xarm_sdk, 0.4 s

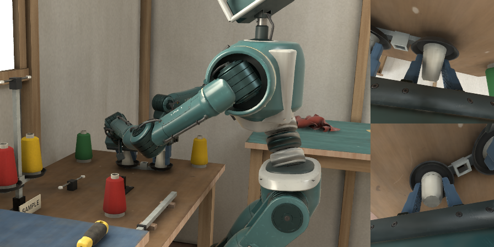R 384 -182 37, 0 1 -100, 98 -19 0, 40. L 508 -171 42, 6 -69 -72, 100 9 0, 38. Base. Camera -166 1551 550, 25 -95 -20, -96 -27 4
right.set_servo_cartesian([383.9, -182.4, 36.6, -179.8, -0.6, 79.3])
right.set_gripper_position(308)
left.set_servo_cartesian([507.6, -170.7, 42.4, -179.6, 43.6, 95.4])
left.set_gripper_position(292)
base.move(0.0, 0.0, 0.0)

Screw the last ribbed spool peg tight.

right.set_servo_cartesian([385.0, -181.9, 36.5, -179.6, -0.3, 24.0])
right.set_gripper_position(234)
left.set_servo_cartesian([507.0, -171.2, 42.7, -179.6, 43.8, 95.5])
left.set_gripper_position(9)
